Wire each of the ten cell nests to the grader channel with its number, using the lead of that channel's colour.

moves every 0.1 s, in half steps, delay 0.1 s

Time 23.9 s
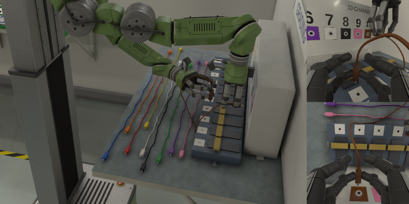C533 R564662496497600501519500598023t519481647i518519647m482512645r482490644e489597502 L554677536569502428428496431023t519520647i518480647m482486646r482507646e451632604

hold
hold
hold
L496510500497500499500
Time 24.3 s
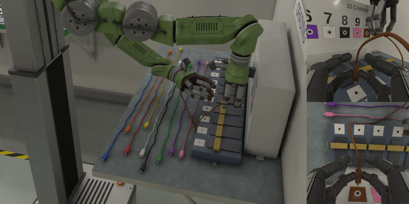C533 R565663496496600501518500598023t519481647i518519647m482512645r482490644e490597502 L553678536569502428428496431023t519520647i518480647m482486646r482507646e451632604

L494520501
L491522500498502497500
L491520500498502497500
L494520501e517502493
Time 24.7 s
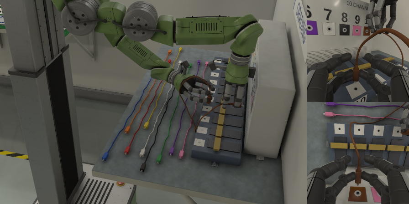C533 R565663496496600501518500598023t519481647i518519647m482512645r482490644e490597502 L553681536569500427427496431023t519520647i518480647m482486646r482507646e453633603

L497516502
L497512502
L497510502
L497512502501500502500
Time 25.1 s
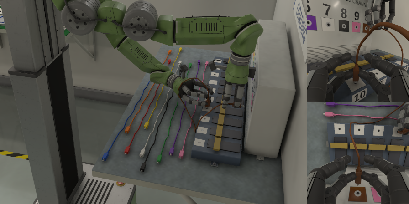C533 R565663496496600501518500598023t519481647i518519647m482512645r482490644e490596502 L552685536568499427427496432023t519520647i518480647m482486646r482507646e455634602

L497516502
L495520503504500502500
L493522504
L495520503
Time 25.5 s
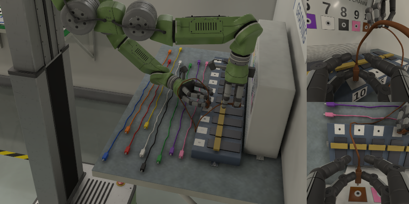C533 R564663496496600501518500598023t519481647i518519647m482512645r482490644e490596502 L552686536568499427427496432023t519520647i518480647m482486646r482507646e457634602

L497520502
hold
L497514502
L497504502499498503500
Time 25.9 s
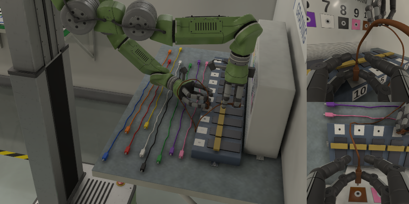C533 R564663496496600501518500598023t519481647i518519647m482512645r482490644e490596502 L552687536568499427427497432023t519520647i518480647m482486646r482507646e457634601

L497496502498498501500
L497494502
hold
hold
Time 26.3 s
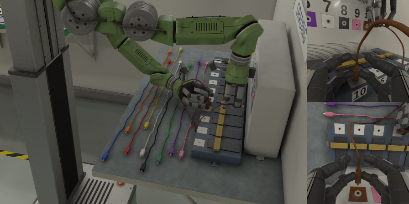C533 R565663496496600501518500598023t519481647i518519647m482512645r482490644e490596502 L552687536569499428428496431023t519520647i518480647m482486646r482507646e456634602

hold
hold
hold
R494498501
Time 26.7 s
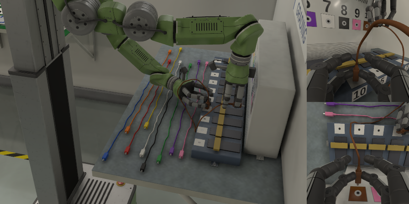C533 R565663496496600501518500598023t519481647i518519647m482512645r482490644e490596502 L552687536569499428428496431023t519520647i518480647m482486646r482507646e456634602

hold
hold
hold
R504498500 L497496502499500498500m500543470r500457466
R513500499499500498500 Lm500517493r500483492
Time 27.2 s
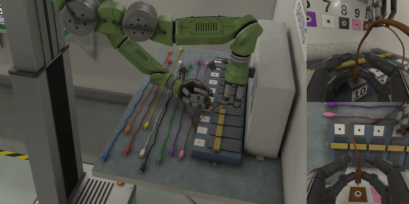C533 R564663496496600501518500598023t519481647i518519647m482512645r482490644e490597502 L552687536569499428428496431023t519520647i518480647m482486646r482507646e456634602

R520500498 L498496501m500500501r500500501
R519498496501500497500 Lt500502500i500498500m500499500r500501500
R517496497 Lt500503500i500497500m500499499r500501499
R511500496499500498500 Lt500503500i500496500m500499499r500501499
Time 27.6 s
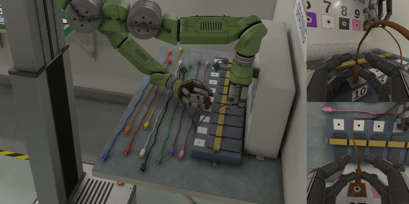C533 R569663496497600501518500598023t519481647i518519647m482512645r482490644e493594502 L552687537569499428428496431024t519520647i518480647m482483647r482510648e456634602

R511498496 Lt500503500m500498499r500502499
R510498497 Lt500501500i500499500m500498500
R511498499 Lt500499500i500501500
R512498498 Lm500497500r500506500
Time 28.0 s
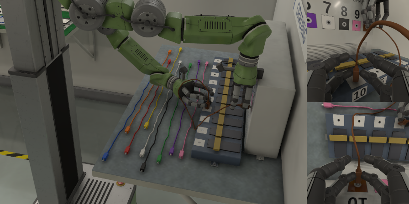C533 R571663495497600501518500598023t519481647i518519647m482512645r482490644e496593501 L552687536569498428428496431031t519524647i518476647m482482646r482512646e456634602

R516496496 Lr500510501
R516496496 Lm500498501
R514496497 Lr500505500
R511498499
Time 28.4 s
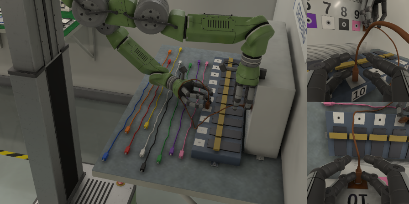C533 R573663494497600500518500598023t519481647i518519647m482512645r482490644e499590501 L552686537569498428428496431029t519522647i518477647m482479646r482520647e456634602

hold
R511500499
R503498501
R495496503
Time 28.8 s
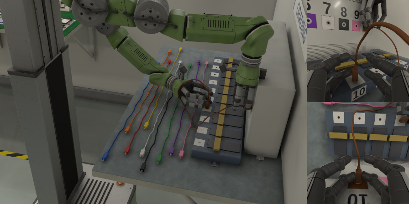C533 R573663494497600500518500598023t519481647i518519647m482512645r482490644e499590501 L551686537569498428428496431029t519522647i518478647m482478647r482521647e457634602

R495498503
hold
R495496503
hold
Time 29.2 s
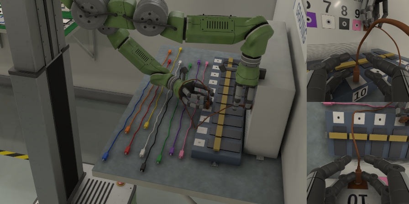C533 R573663494497600500518500598023t519481647i518519647m482511645r482490644e497592501 L552687536569499428428496431029t519522647i518478647m482478647r482522647e457634602

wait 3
L497498502
hold
L497498502
hold
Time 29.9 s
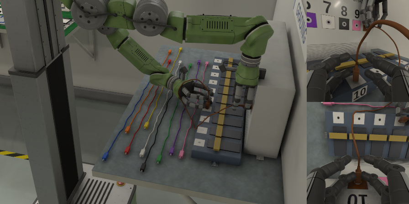C533 R573663495497600501518500598023t519481647i518519647m482511645r482490644e497592501 L552687536569499428428496431029t519522647i518478647m482478647r482522647e456634602

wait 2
Rm500469482r500529483 L493498504
Rm500499500r500501500 L489496509
Rt500499500i500501500m500501500r500499500 L482492517
Rt500498500i500502500m500501500 L478488526501500497500
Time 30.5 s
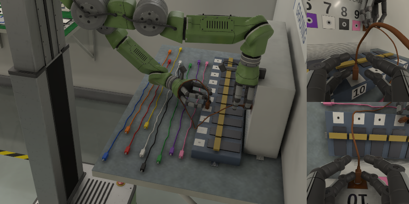C533 R573663495497600501518500598023t519481647i518519647m482513646r482488645e497592501 L550686538569499427427496431029t519522647i518478647m482478647r482522647e455634602

R494494501t500497500i500503500m500501499r500500499 L474480535504504491500
R491488500t500496500i500504500m500502500r500499500 L476472543507508484500
R487478498501502502500t500499500i500502500 L487464549515514478500
R478474494500506504500m500501500r500499500 L497462555524520473500
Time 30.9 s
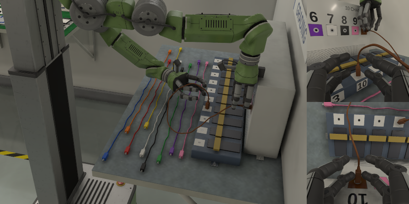C533 R572661495497600501519500598030t519477647i518522647m482515646r482486645e497592501 L546682546566497425425505434029t519522647i518478647m482478647r482522647e448633604

R460478482500516504500i500499500m500506500r500494500 L504470560534522474500
R439486470501526502500m500506500r500493501 L508480567539522480500
R420498456498538501500 L510490570544520489500
R407508445498548501500e422540484 L510500575548518496500e523480501
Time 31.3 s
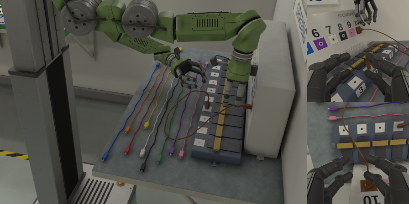C533 R562657490496600501533500595029t519478647i518522647m482520646r482481646e490593500 L546677559553508416418532452029t519522647i518478647m482478647r482522647e448631603

R400512442498552501500m500501500r500498500 L510504575550516499500
R400516442498554501500r500499500 L512506574552514503500
R408524447497554499500 L509508573554514506500
R415528452496554498500 L506508568554514511500
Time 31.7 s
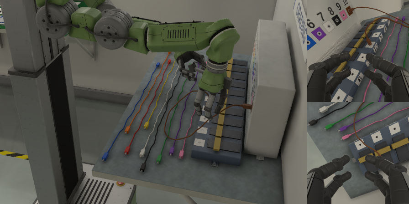C533 R542660478497600502566501575029t519477647i518522647m482521646r482479646e471601497 L548679575543539419414545476029t519522647i518478647m482478647r482522647e452627603

R423536461497552495500m500501500 L502508561554514513500
R430542466497550495500 L498508557554512513500
R434546469497548495500 L493508552555512515500
R434548469498548497500 L488510548553510516500
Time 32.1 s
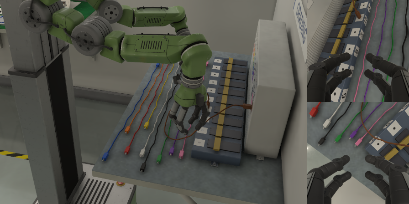C533 R526669469501600500589499545029t519477647i518522647m482522646r482479646e455607497 L547682589531571437409541502029t519522647i518478647m482478647r482522647e456623605

R435550470498550497500 L488512548552508519500
R436550472499550498500 L488512548550508520500
R439550473501550502500 L488512548549506521500
R440548472502550503500 L487514546549504521500
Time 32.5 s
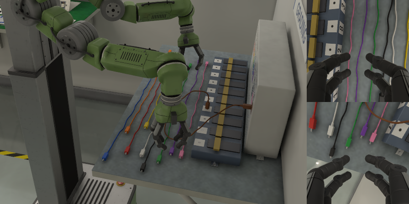C533 R513680463503600499599497510029t519477647i518522647m482522646r482479646e444611499 L544686601516593467405523520029t519522647i518478647m482478647r482522647e459621605

R448542477502544503500 L490512540543502519500
R455534482499536503500 L493508532536500514500
R470522487499524503500 L493506520527500510500
R483510494500514500500 L495502512518502508500
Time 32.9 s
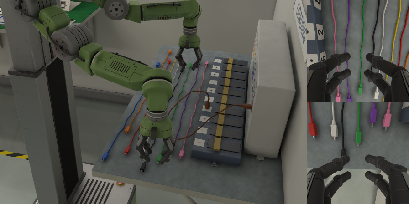C533 R503688458500600500598500479029t519477647i518522647m482522646r482479646e439613500 L542688609503600495403504524029t519522647i518478647m482478647r482522647e463620605

R492502498 L496500505
hold
hold
hold
hold
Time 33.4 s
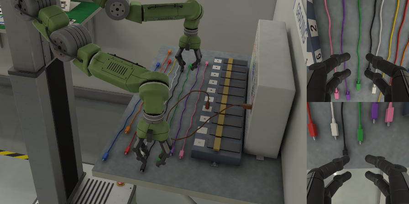C533 R501689457500600500597500475029t519477647i518522647m482522646r482479646e438614501 L542689610500600501403500525029t519522647i518478647m482478647r482522647e465620604

hold
R502498499 L500500500
hold
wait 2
B497503500
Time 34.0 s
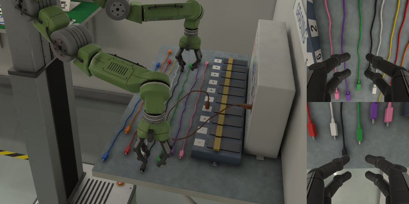C533 R502689457500600500597500475029t519477647i518522647m482522646r482479646e439614500 L542689610500600501403500525029t519522647i518478647m482478647r482522647e465620604

B489511500
R497498502 B480519500
B477522500
B483516501
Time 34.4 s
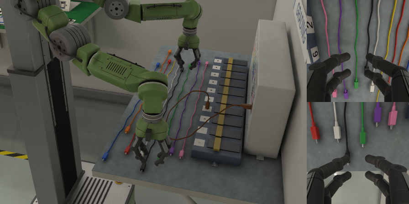C533 R499690461500600500597500475029t519477647i518522647m482522646r482479646e435614505 L540689614500600501403500526029t519522647i518478647m482478647r482522647e462620609

hold
R505506493501500502500
hold
hold
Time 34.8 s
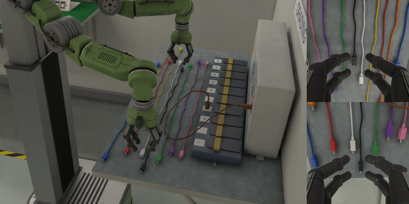C533 R494688469501600499597499476029t519477647i518522647m482522646r482479646e432614511 L534689623501600499403501525029t519522647i518478647m482478647r482522647e458620615

hold
hold
hold
hold
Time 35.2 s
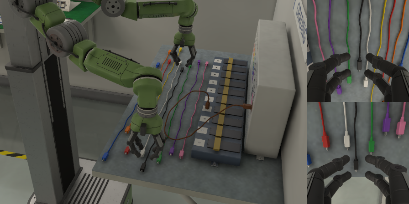C533 R496690466500600500597500476029t519477647i518522647m482522646r482479646e433614510 L536689619500600501403500525029t519522647i518478647m482478647r482522647e459620614

hold
hold
R500516496t500497500i500503500m500503500r500496500 L502514496t500498499i500503499m500504499r500497499
R495530499 L502530499t500492498i500511497m500512497r500490497
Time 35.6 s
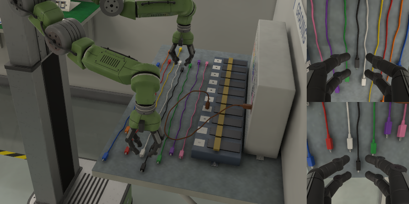C533 R495689467500600499597500476029t519477647i518522647m482522646r482479646e433614510 L535689621500600500403500525029t519522647i518478647m482478647r482522647e459620614

R492538502t500498500 L501540502t500497499i500505498m500505498r500496499
R491540505 L499542503t500501501i500498501m500497501r500502501
R493536504 L499538503r500505502
R497528502 L498530501
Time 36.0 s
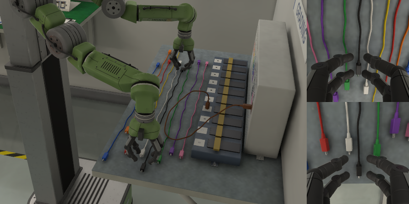C533 R495697467500600500597500476034t519475647i518525647m482525646r482475646e433616510 L536697621500600500403500525019t519518646i518483645m482484645r482517645e460622614

R500520500 L500518500
R499512498 L498510501m500499500
L497506499
hold
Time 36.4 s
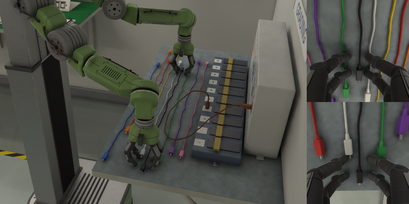C533 R495701467500600500597500476033t519475647i518524646m482525646r482475646e433618510 L536701621500600500403500525024t519520646i518480647m482480647r482520647e461623615

R498502501i500502500 Lt500501500
hold
Rt500503500i500498500m500498500r500502500 Lt500498501i500503500m500503500r500497500
Rt500505500i500496500m500496500r500504500 Lt500497501i500505500m500505500r500495500
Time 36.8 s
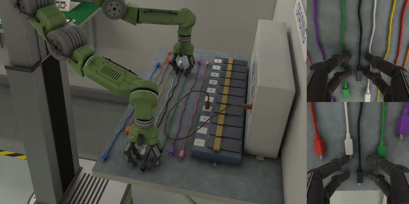C533 R494701467500600500597500476033t519475647i518524646m482525646r482475646e433618509 L536701621500600500403500525024t519520646i518480647m482480647r482520647e461623615

L498504501502500499500t500496501i500505500m500505500r500495500
Rt500505499i500496500m500496500r500504500 Lt500495500i500505500m500505500r500495500
Rt500506499i500496500m500496500r500504500 Lt500499500i500505500m500505500r500495500
R503502501t500505500i500496501m500496501r500504501 L500506500i500505500m500505500r500495500
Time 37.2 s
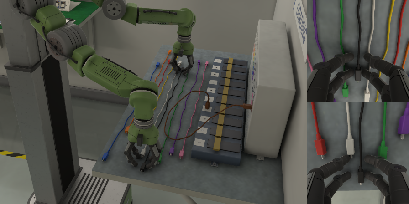C533 R494701467500600500597500476025t519479646i518520646m482521646r482479646e434618509 L536701621500600501403500526017t519518647i518486647m482486647r482514647e461623615

Rt500504500i500496500m500496500r500504500 Li500505500m500503500r500499500
Rt500504500i500495500m500495500r500505500 Li500505500m500500499
Rt500505500i500495500m500494500r500506500 Li500506500
Rt500504500i500495500m500495500 Li500506500r500499499
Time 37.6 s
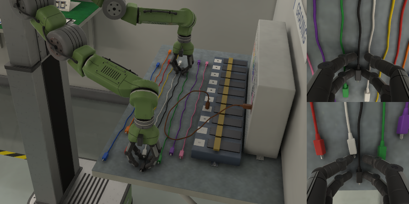C533 R494701467500600499597500476014t519485646i518515647m482516647r482481647e433618510 L536701621500600501403500526011t519519647i518491647m482487647r482514647e461623615

R501502502500500500500t500504500i500495500m500495500r500506500 Li500506500
Rt500505500i500495500m500494500r500507499 Li500506500
Ri500495500m500495500r500507499 Lt500483493i500522487m500522490r500476489
Rt500499500i500494500m500494500r500508499 Lt500468482i500539467m500541472r500457471
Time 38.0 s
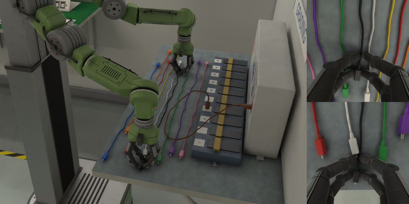C533 R494701467499600499597500475005t519490647i518511647m482510647r482483648e434618510 L536701621500600501403500526004t519518647i518499647m482487646r482514647e461623615

Rt500499500i500494499m500499499r500502499 Lt499460472i500545450m500551455r500447453
Ri500493499m500500499 L500502500500500500500t499462473i500544452r500448454
Ri500493499 L497500499t499465475i500542455m500549457
R497502502i500493499 L497498499
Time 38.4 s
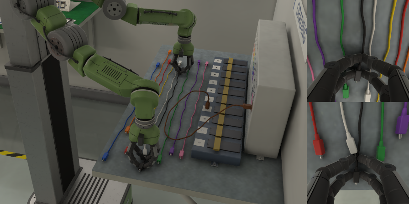C533 R495701467500600499597500475003t519488647i518507647m482510647r482483647e434618509 L536702621500600501403500526000t518511644i518503643m482490645r482512646e461623615

R495498503t500509496i500488494m500488495r500513495 L497494499
Rt500524487i500467477m500466479r500535481
Rt500537474i500454456m500452459r500549462
Rt500539470i500451449m500449451r500552454
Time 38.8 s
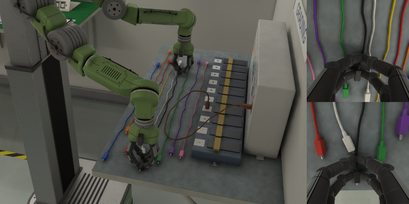C533 R494701467500600500597500475000t519492646i518502646m482509646r482486646e433618510 L536701621500600501403500526000t518511644i518503643m482490645r482512646e461623614

Rt500536472i500454453m500450452r500552455
Rm500450453
Rt500505496i500479485
Rt500487502i500512501
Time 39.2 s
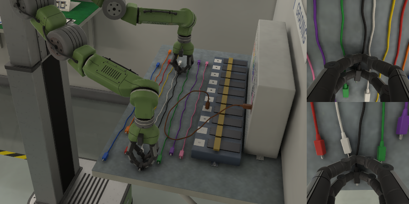C533 R494701467500600499597500476000t519493645i518501645m482508646r482486646e433617510 L536701621500600501403500526000t518511644i518503643m482490645r482512646e461623614

hold
Ri500515503
Rt499492501i500512502
Rt499492501i500508501
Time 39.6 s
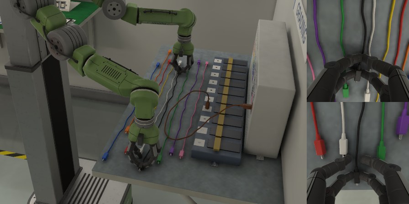C533 R494701467500600499597500476016t519482647i518513646m482508646r482486646e433617510 L536701621500600501403500526000t518511644i518503643m482490645r482512646e461623614

hold
hold
hold
hold
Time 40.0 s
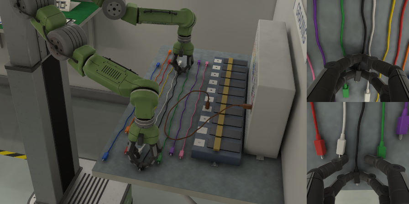C533 R494701467500600499597500476029t518475647i518520647m482508646r482486646e433617510 L536701621500600501403500526000t518511644i518503643m482490645r482512646e461623614

Lt500472482i500538463
Lt500508502i500505494
Li500488501
Li500486502
Li500483504
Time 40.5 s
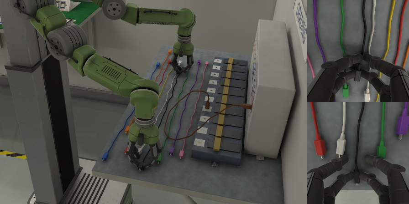C533 R494701467500600499597500476029t518475647i518520647m482508646r482486646e433617510 L536701621500600501403500526003t518518646i518499642m482490645r482512646e461623614

Li500485504
Li500490502
hold
hold
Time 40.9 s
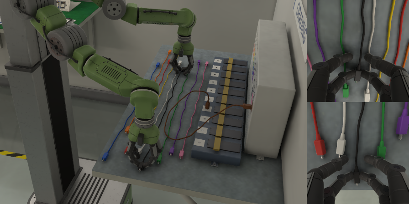C533 R494701467500600499597500476029t518475647i518520647m482508646r482486646e433617510 L536701621500600501403500526021t518519646i518482646m482490645r482512646e461623614

R498484501 L498484501
R499466503 L497466499
R500442504t501506499 L498442497
R499424507 L497424495
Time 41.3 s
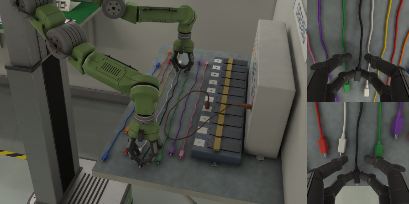C533 R494696468500600499597500476029t518475647i518520647m482508646r482486646e433616510 L536696621500600501403500526023t518519646i518481646m482490645r482512646e460622614

R501412506 L496412493
R499410507e496476505 L496410493e500482500
R499416507e498490501 L497416495e502476499
R500426504e502500499 L498428497e503468501
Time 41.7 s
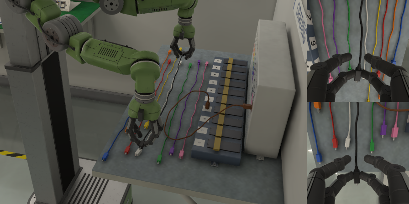C533 R495678469500600499597500476024t519480646i518520647m482508646r482486646e431611512 L536678619501600501403500526023t518519646i518481646m482490645r482512646e458618614

R501448502e505498497 L498448497e504480500
R499470503e505498497 L497470499
R498486501 L498486501
R498494501
